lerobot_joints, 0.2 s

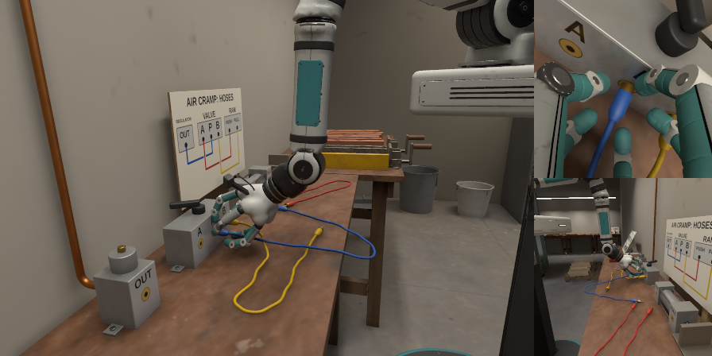R joints -46 65 111 28 -47 106, 522 360 55, 73 27 -63, 15 -96 -24, 49, tips 0 -32 147, 29 -9 145, 19 26 147, -20 27 147, -32 -11 147. Torso joints 812. Base. Camera -12 891 380, 58 -77 -27, -80 -60 -4
{"j1.pos": -46.4, "j2.pos": 64.7, "j3.pos": 111.4, "j4.pos": 27.8, "j5.pos": -47.5, "j6.pos": 105.5, "grip.pos": 31, "thumb_x.pos": 0.0, "thumb_y.pos": -32.1, "thumb_z.pos": 147.0, "index_x.pos": 28.7, "index_y.pos": -9.4, "index_z.pos": 145.5, "middle_x.pos": 18.9, "middle_y.pos": 25.6, "middle_z.pos": 146.6, "ring_x.pos": -20.1, "ring_y.pos": 26.9, "ring_z.pos": 146.7, "little_x.pos": -31.7, "little_y.pos": -10.9, "little_z.pos": 146.8, "t1.pos": 812.1, "forward.pos": 0.0, "left.pos": 0.0, "turn_left.pos": 0.0}

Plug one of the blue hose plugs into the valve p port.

{"j1.pos": -46.9, "j2.pos": 63.5, "j3.pos": 113.2, "j4.pos": 28.0, "j5.pos": -48.1, "j6.pos": 106.0, "grip.pos": 31, "thumb_x.pos": 0.0, "thumb_y.pos": -32.3, "thumb_z.pos": 147.0, "index_x.pos": 38.4, "index_y.pos": -12.3, "index_z.pos": 148.3, "middle_x.pos": 19.4, "middle_y.pos": 26.1, "middle_z.pos": 146.8, "ring_x.pos": -19.6, "ring_y.pos": 26.4, "ring_z.pos": 146.5, "little_x.pos": -31.8, "little_y.pos": -10.4, "little_z.pos": 146.5, "t1.pos": 812.1, "forward.pos": 0.1, "left.pos": 0.0, "turn_left.pos": 0.0}
